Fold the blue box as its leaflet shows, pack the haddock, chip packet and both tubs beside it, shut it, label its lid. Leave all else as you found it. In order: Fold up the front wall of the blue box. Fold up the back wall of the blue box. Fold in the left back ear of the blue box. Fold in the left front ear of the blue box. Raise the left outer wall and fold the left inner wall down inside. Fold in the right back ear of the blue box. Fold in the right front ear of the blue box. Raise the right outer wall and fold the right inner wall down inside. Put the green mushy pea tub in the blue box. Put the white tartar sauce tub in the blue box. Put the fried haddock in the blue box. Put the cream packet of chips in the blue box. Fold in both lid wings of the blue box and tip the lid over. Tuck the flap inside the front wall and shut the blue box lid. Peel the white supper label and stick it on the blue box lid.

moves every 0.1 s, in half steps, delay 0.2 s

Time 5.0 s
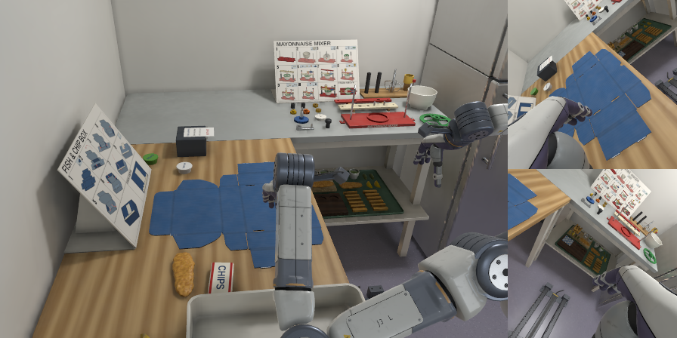C531 R624649498500600500489500599096t515488623i521606624m504606625r487607622l472604602e711599477 L526654449500600500511500401096t515512623i521394624m504394625r487393622l472396602e528656361

hold
R500496500 L500496500
R500486500e500486500 L500486500e500486500
R500470500e500470500 L500472500e500470500
R500456500e500456500 L500456500e500458500
R500446500e500450500 L502446499e497450503
R500442500e499448498 L500442500e497448505
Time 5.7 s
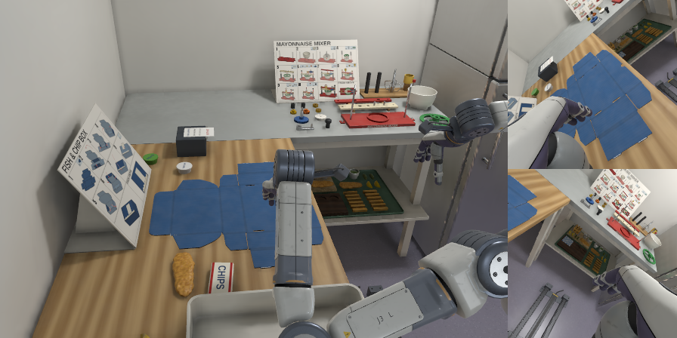C531 R624645498500600500489500599096t515488623i521606624m504606625r487607622l472604602e711595477 L526650449500600500511500401096t515512623i521394624m504394625r487393622l472396602e528651361

R500446500e500450500 L500448500e498450501
R500450500e500452500 L500450500e500452500
R500454500e500452500 L500452500e500452500
R500454500e500452500 L500454500e500452500
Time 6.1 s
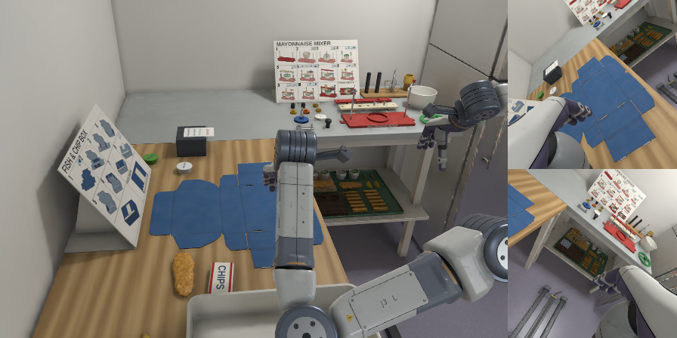C531 R624634498500600500489500599096t515488623i521606624m504606625r487607622l472604602e711585477 L526639449500600500511500401096t515512623i521394624m504394625r487393622l472396602e527641362

R500456500e500454500 L500456500e502454499
R500454500e500454500 L500456500e502454499
R500452500e500452500 L500452500e500452500
R500454500e500454500 L500454500e500452500
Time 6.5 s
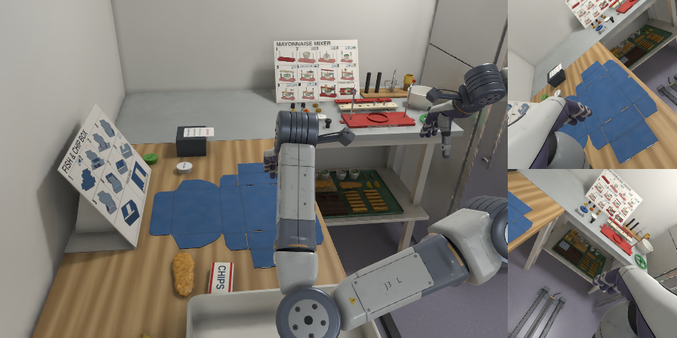C531 R624625498500600500489500599096t515488623i521606624m504606625r487607622l472604602e711575477 L526630449500600500511500401096t515512623i521394624m504394625r487393622l472396602e527632362

R500456500e500454500 L500454500e500454500
R500464500e500458503 L500462500e503458497
R500474500e500468503 L500474500e503468495
hold
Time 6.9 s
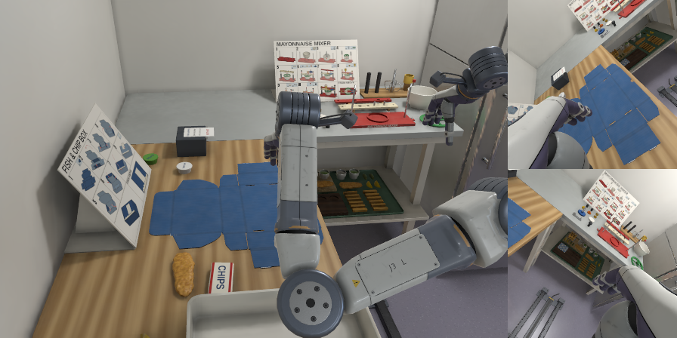C531 R624617498500600500489500599096t515488623i521606624m504606625r487607622l472604602e711567477 L526621449500600500511500401096t515512623i521394624m504394625r487393622l472396602e528623362

hold
hold
hold
hold
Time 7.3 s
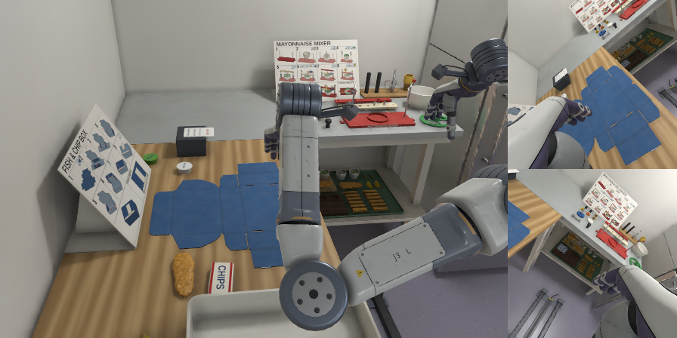C531 R624615498500600500489500599096t515488623i521606624m504606625r487607622l472604602e711565477 L526619449500600500511500401096t515512623i521394624m504394625r487393622l472396602e528621361

L500498500
B502500502
B505500508
B510500515
B516500522
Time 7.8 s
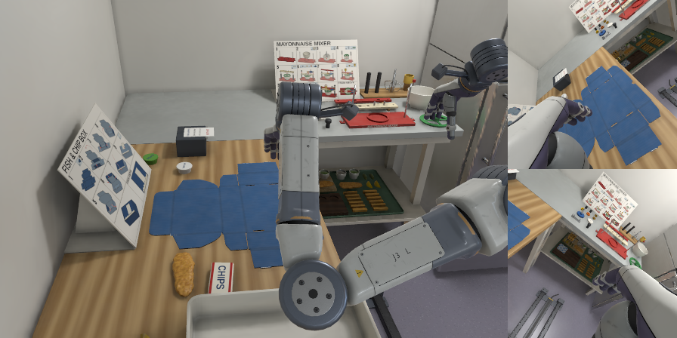C531 R624614498500600500489500599096t515488623i521606624m504606625r487607622l472604602e710565478 L526619449500600500511500401096t515512623i521394624m504394625r487393622l472396602e528621361

B522500530
B527499537
B532498544
B538497549
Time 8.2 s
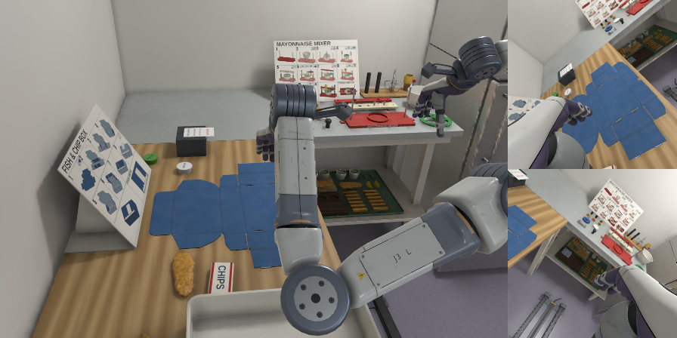C531 R614614502500600500482500598096t515488623i521606624m504606625r487607622l472604602e700565490 L520619446500600500518500402096t515512623i521394624m504394625r487393622l472396602e529621358

B543495555
B548492561
B552489566
B557486570
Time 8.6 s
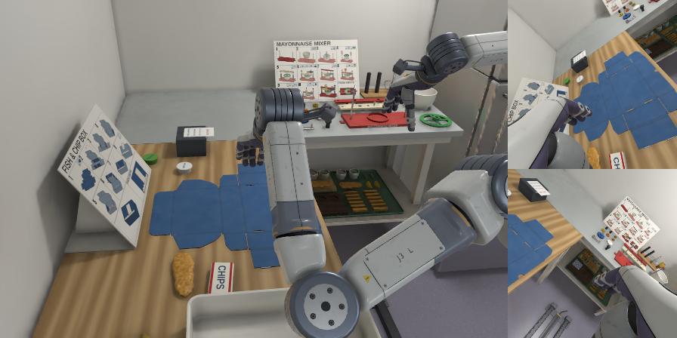C531 R595614510500600500467500595096t515488623i521606624m504606625r487607622l472604602e681565512 L510619441500600500533500406096t515512623i521394624m504394625r487393622l472396602e532621355

B560482574
B564477578
B565473581
B567468583
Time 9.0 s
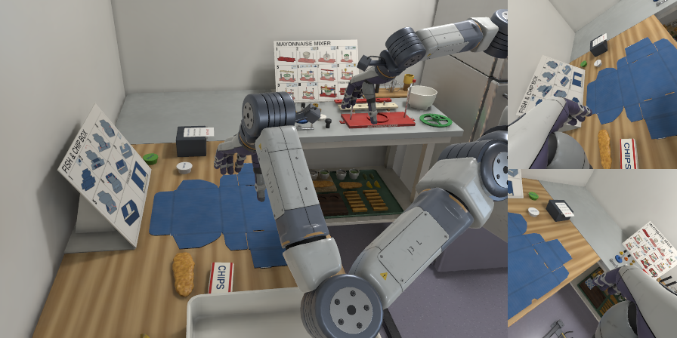C531 R570614519500600500449500586096t515488623i521606624m504606625r487607622l472604602e654565540 L501619434500600500551500414096t515512623i521394624m504394625r487393622l472396602e541621355

B566463585
B565458586
B562454585
B559451585
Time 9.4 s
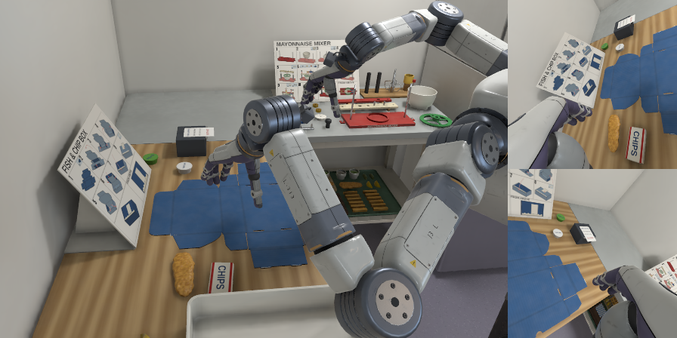C531 R546614526500600500430500571096t515488623i521606624m504606625r487607622l472604602e623565567 L499619427500600500570500429096t515512623i521394624m504394625r487393622l472396602e558621360

B555448584
B548447581
B543447579
B540447578
